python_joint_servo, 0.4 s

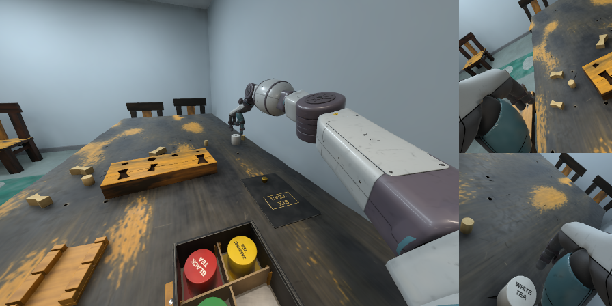R joints -40 139 65 29 121 -60 -22, 990 -609 1065, 0 0 -100, 100 9 0, 45, tips 21 13 153, 21 103 154, 9 55 92. L joints 150 58 -74 111 88 -99 53, 649 250 1286, 0 0 -100, -100 0 0, 119, tips 21 14 152, 30 -130 154, 6 -130 154. Torso joints 339. Base. Head -34 24. Camera 239 -52 1323, 76 -51 -41, -56 -83 0
right.servo_j([-0.693, 2.429, 1.137, 0.501, 2.117, -1.050, -0.392])
right.gripper.move(0.045)
right.move_thumb(0.021, 0.013, 0.153)
right.move_index(0.021, 0.103, 0.154)
right.move_middle(0.009, 0.055, 0.092)
left.servo_j([2.620, 1.006, -1.292, 1.943, 1.527, -1.723, 0.920])
left.gripper.move(0.119)
left.move_thumb(0.021, 0.014, 0.152)
left.move_index(0.030, -0.130, 0.154)
left.move_middle(0.006, -0.130, 0.154)
torso.move(0.339)
base.move(0.000, 0.000, 0.000)
head.move(-0.593, 0.418)

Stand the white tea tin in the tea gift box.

right.servo_j([-0.682, 2.410, 1.130, 0.546, 2.106, -1.036, -0.374])
right.move_middle(0.009, 0.055, 0.093)
left.servo_j([2.621, 1.007, -1.292, 1.944, 1.528, -1.724, 0.921])
